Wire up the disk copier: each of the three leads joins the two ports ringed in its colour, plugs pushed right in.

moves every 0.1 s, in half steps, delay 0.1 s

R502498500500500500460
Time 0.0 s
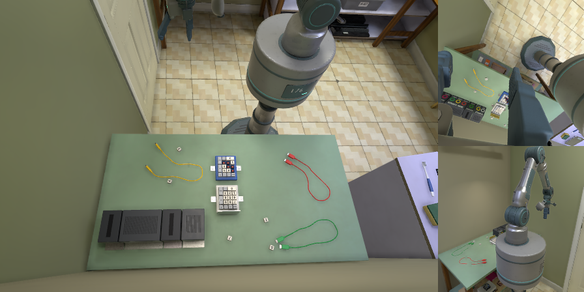C564 R479656439499600500597501524090e550528444

R507508485508498502460
R516522463517492506460
R525534442525488507460
R529540431531486509474
R532544427533484509500
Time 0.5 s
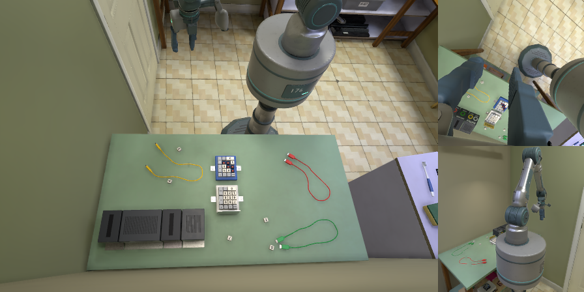C564 R483661430495599514595501530042e549528438

R533548423532484511500
R537552422532484511500
R537552422530484511500
R539552425530484513500
R538552426530484515500
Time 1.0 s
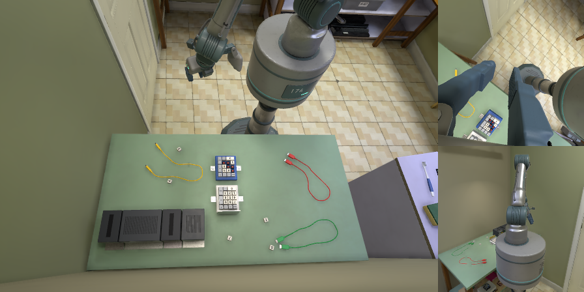C564 R492676409481589541590499544030e545536414

R530538447522488511500
R515516479
R503500503500500500500
hold
hold
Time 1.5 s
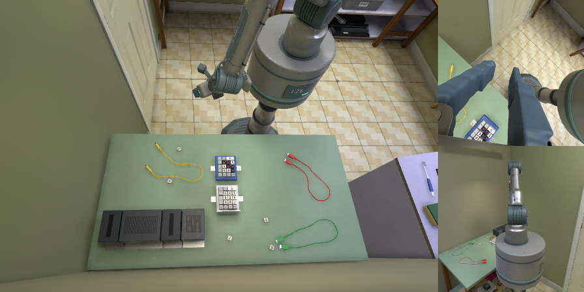C564 R497682400473582551587498550030e545545397

hold
hold
R502496500
hold
R503496503
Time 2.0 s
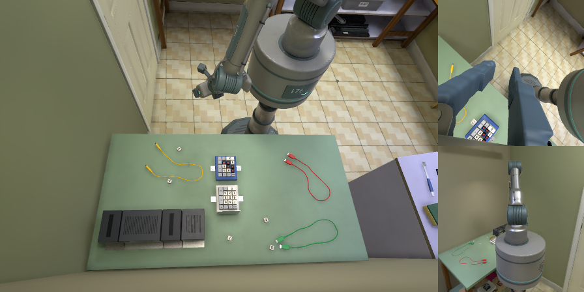C564 R497682399473582551587498550030e545545397

hold
hold
B500499500
B499493500
B496483500
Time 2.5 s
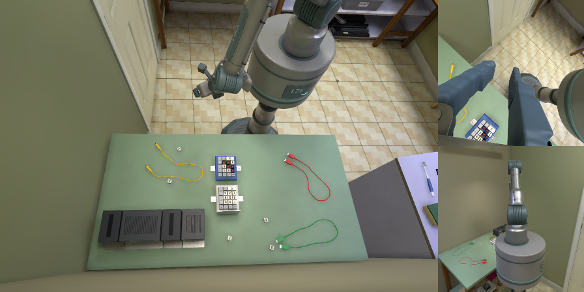C564 R497682399473582551587498550030e545545397

B493472500
B491462500
B490453500
B488446499
B487441499
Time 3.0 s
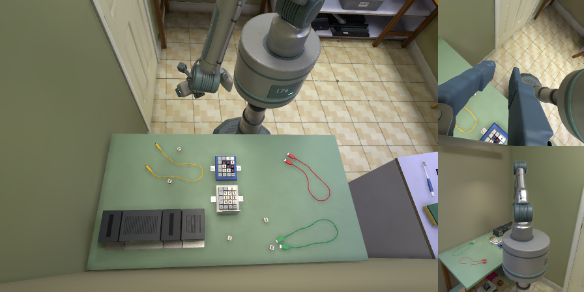C564 R477682399473582551587498550030e528545397

B486438500
B486438500
B487441500
B488446499
B489452499
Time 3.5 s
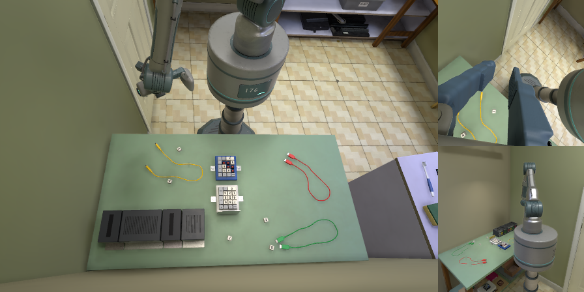C564 R444682398473582551587498550030e495545396

B491460500
B493470500
B496481500
hold
hold
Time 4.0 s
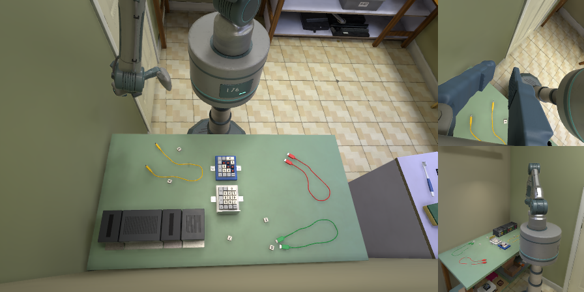C564 R427682398473582551587498549030e476545396

hold
hold
hold
hold
hold
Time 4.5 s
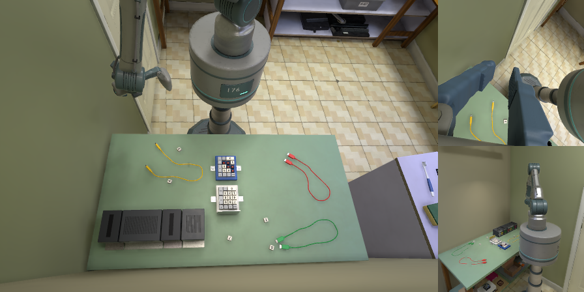C564 R427682398473582551587498549030e475545396

hold
R502500502
R502510502e498516500
R502524502e498530500
R501538504e498542498
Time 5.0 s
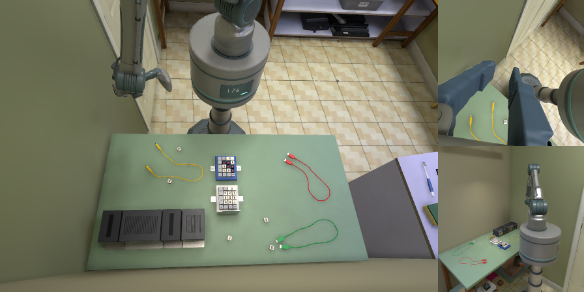C564 R427684398473582551587498549030e475546396

R502546502e495548495
R502550502e493550494
R502544502e497546497
R501538504e498544500
R501536504e500542500
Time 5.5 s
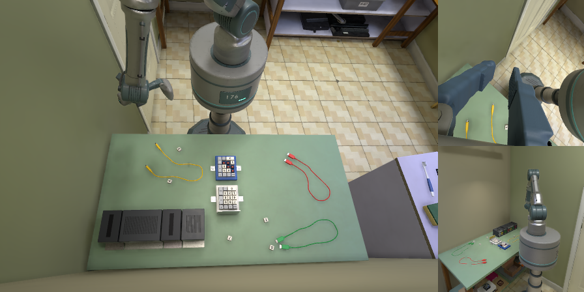C564 R427697398473582551587498549030e474558395

R502538502e500542500
R502540502e498544498
R502538502e498542498
R502536502e498542500
R502538502e498544498
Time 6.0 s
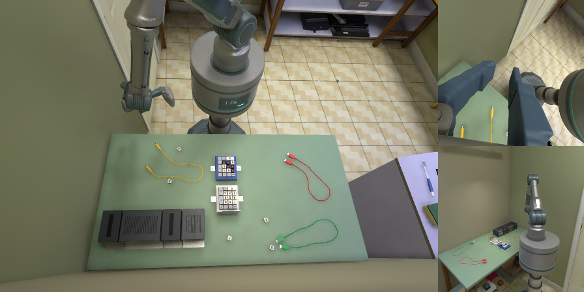C564 R427708398473582551587498549030e474569395

R502538502e498542500
R502532502e502538502
R502518502e505528505
hold
hold
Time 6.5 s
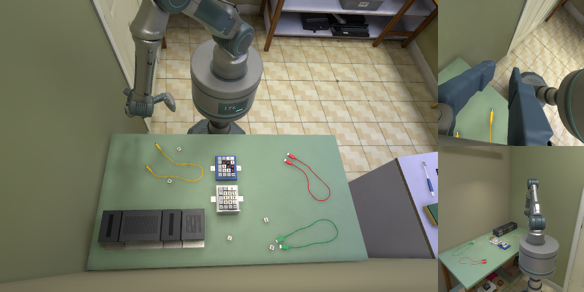C564 R427716398473582551587498550030e475579396

hold
hold
hold
R514514485509496504500
R524528464519492508500
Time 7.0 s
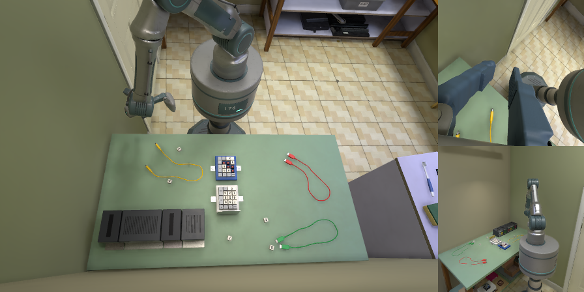C564 R427716398473582551587498550030e475579396

R529536451524490511500
R529538453524490513500
R530540455526488514500
R530540455528488514500
R530538455528490514500
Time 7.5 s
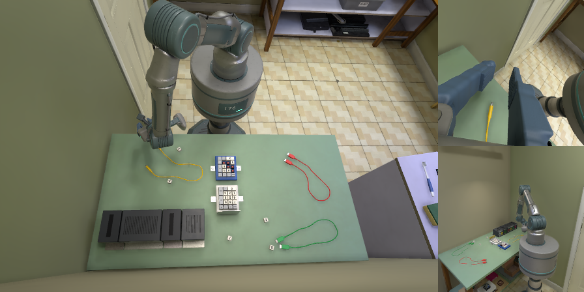C564 R435727385459564565582495557030e479595375

R528538457528490514500
R525536462526490514500
R523534468524490513500
R520534474522490513500
R517534479520492512500
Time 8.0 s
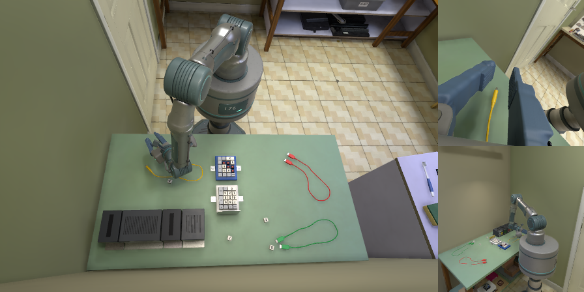C564 R442737374446541574578491562030e487619356

R509534488513494507500
R502532498
R502520502
hold
hold
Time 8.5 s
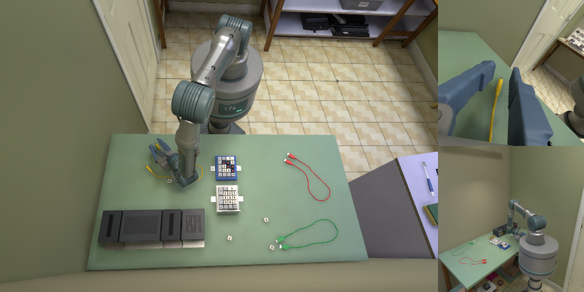C564 R443745371442532575576489564030e491634351

hold
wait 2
R499498504
R499496506
hold
hold
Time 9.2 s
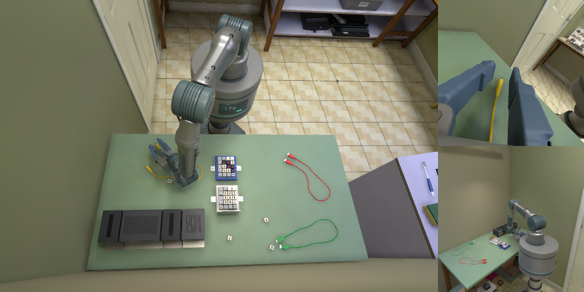C564 R443745371442533575576489564030e490634351

hold
R502500502500500502487
R500504502
R498506502500502500500
R496508501
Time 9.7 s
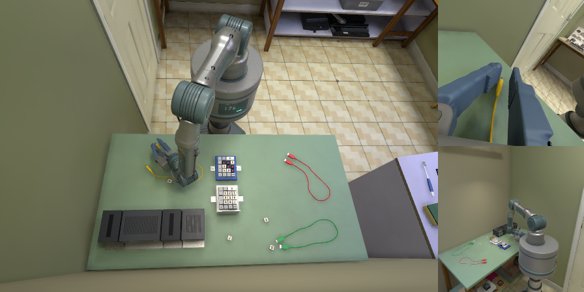C564 R443745371442532575576490564017e490635351

R498508502
R499508504
R502508502
R502508502
R502508502
